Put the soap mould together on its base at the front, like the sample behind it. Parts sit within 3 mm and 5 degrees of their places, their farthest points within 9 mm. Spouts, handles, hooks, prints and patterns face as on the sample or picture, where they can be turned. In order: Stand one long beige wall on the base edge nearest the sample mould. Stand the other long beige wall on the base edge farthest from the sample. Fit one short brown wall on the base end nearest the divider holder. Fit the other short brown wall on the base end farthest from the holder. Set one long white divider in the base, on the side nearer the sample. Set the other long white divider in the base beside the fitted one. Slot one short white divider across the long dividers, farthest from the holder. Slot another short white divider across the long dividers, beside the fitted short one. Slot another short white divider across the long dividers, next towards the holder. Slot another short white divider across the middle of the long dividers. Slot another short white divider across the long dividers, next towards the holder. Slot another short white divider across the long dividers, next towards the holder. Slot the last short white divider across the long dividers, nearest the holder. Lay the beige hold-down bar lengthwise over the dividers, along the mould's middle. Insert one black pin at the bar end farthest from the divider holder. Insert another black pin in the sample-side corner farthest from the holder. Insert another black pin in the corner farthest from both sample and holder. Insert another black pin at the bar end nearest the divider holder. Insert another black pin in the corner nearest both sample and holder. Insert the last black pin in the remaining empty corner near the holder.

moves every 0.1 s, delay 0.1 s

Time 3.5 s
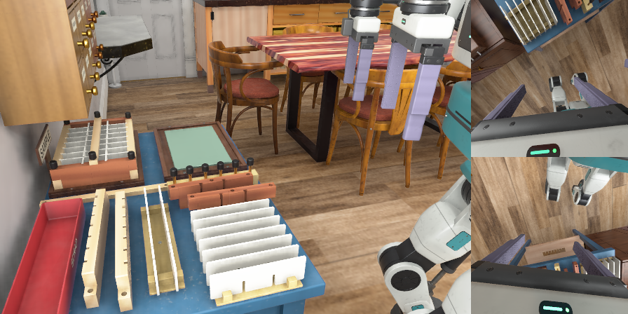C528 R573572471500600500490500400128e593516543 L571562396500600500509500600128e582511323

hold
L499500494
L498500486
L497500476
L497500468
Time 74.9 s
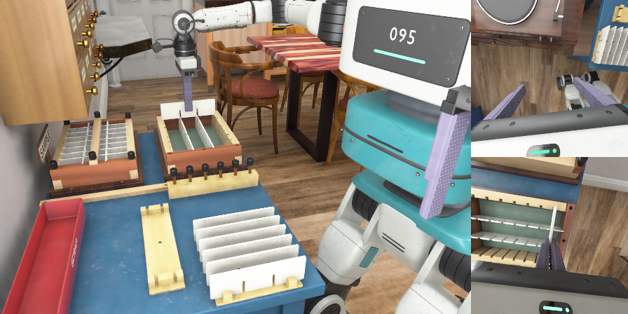C528 R462608530500600500472500596003e536532539 L563562315500600500451500587128e627519284

R500514500
R500518500
R500520500
R500519500
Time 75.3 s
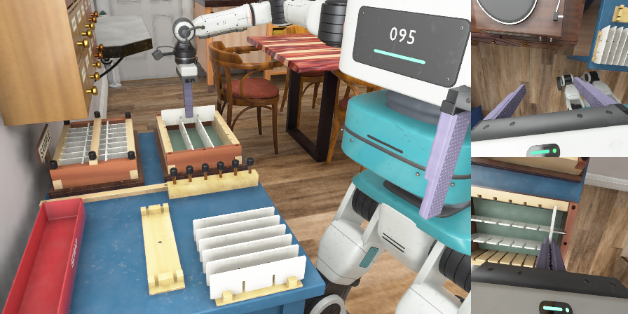C528 R462614530500600500472500596003e535532539 L563562315500600500451500587128e627519284

R500515500
R500509500
R500504500
hold
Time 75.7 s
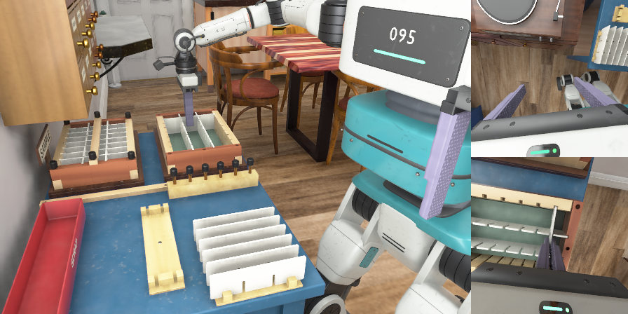C528 R462621530500600500472500596003e534532538 L563562315500600500451500587128e627519284

hold
R500501500500500500515
hold
hold
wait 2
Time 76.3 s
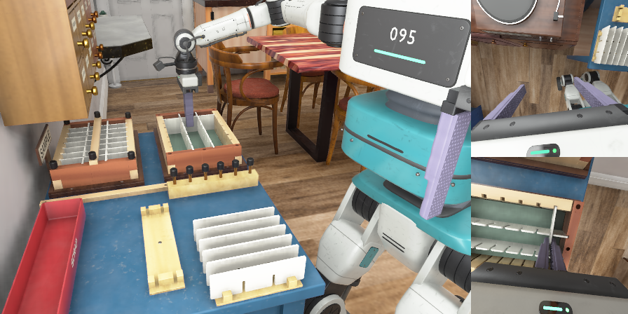C528 R462621530500600500472500596016e534532538 L563562315500600500451500587128e627519284

hold
hold
hold
hold
R500498500
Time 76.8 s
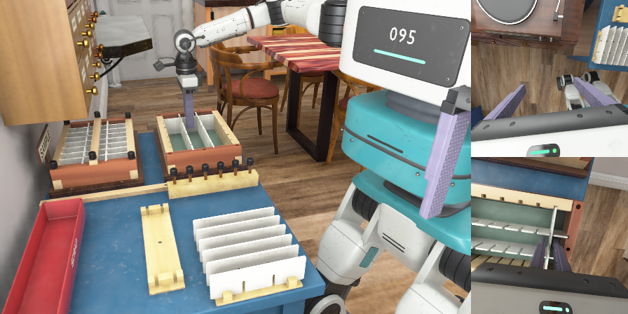C528 R462621530500600500472500596018e534532538 L563562315500600500451500587128e627519284

R500490500e505503501
R500479500e507503502
R501466497e506502502
R503459491
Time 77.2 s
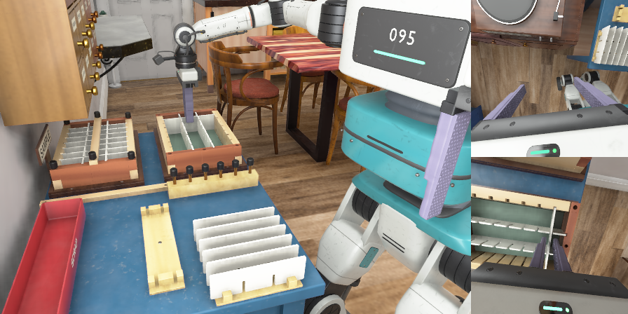C528 R462615530500600500472500596018e535533539 L563562315500600500451500587128e627520284

R507467475
R511481459
R514493451
R514499449e498503499
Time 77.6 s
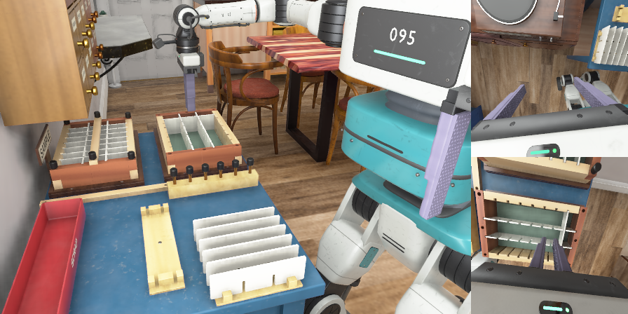C528 R466602517499600501472499596018e538532540 L563562315500600500451500587128e627519284

R514500449
R514500449
R514500449
R514500449
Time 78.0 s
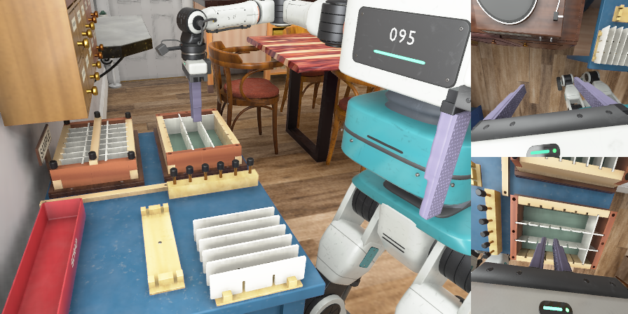C528 R473602495500600501472499596018e535532539 L563562315500600500451500587128e627519284

R515500449
R514500449
R514500449
R514500449
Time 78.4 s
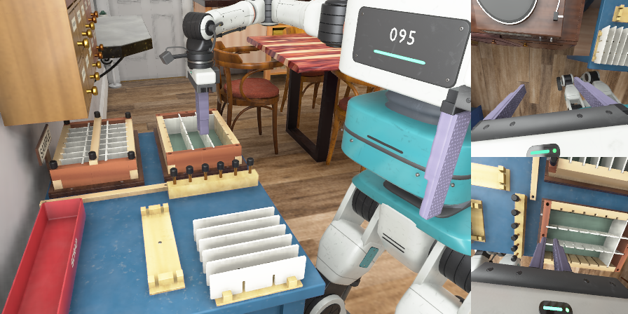C528 R479602473500600501472499596018e524531535 L563562315500600500451500587128e627519284

R514500449
R514500450
R514500450e463496470 Le501500500
R514500449
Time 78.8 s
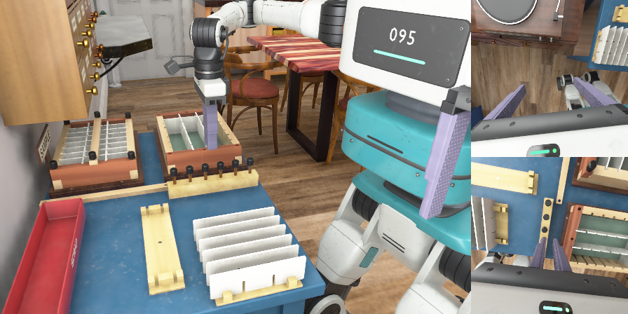C528 R486602451500600501472499596018e509531524 L563562315500600500451500587128e627519284

R514500449499500500500
R515501449
R514500449
R514500449e473497450
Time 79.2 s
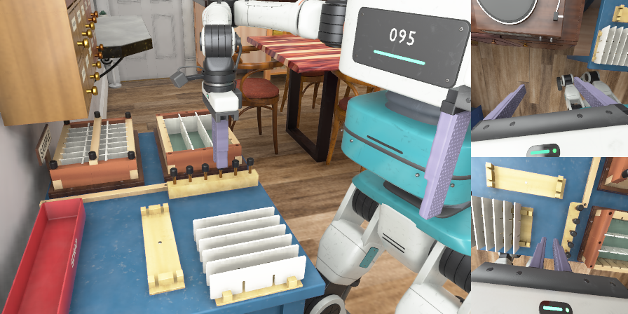C528 R493602429500600501471499596018e493530506 L563562315500600500451500587128e627519284

R514504451e478497449
R512509455
R509516464
R506520476
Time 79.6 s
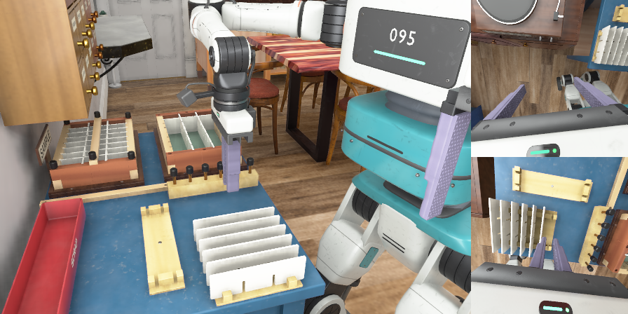C528 R499605408500600501472499596018e483529483 L563562315500600500451500587128e627519284

R503518489
R501513496
R500507499
hold
